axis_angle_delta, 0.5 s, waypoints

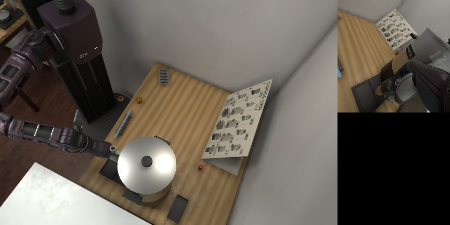R 488 -207 198, -1 0 -100, 69 73 -1, 19, tips 12 16 104, 12 58 105, 5 38 53, -8 35 47, -18 35 43. Base. Camera 861 -264 1152, -31 35 -88, 68 73 5

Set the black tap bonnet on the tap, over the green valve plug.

position: 0.0 -0.1 -0.6; rotation: 0.21 -0.92 0.32 0.1; gripper: 0.4; thumb: 0.1 1.9 -0.5; index: 0.3 -1.8 -0.6; middle: 0.0 0.0 0.1; ring: 0.0 0.0 0.0; little: 0.0 -0.1 0.1
base: 0.0 0.0 0.0
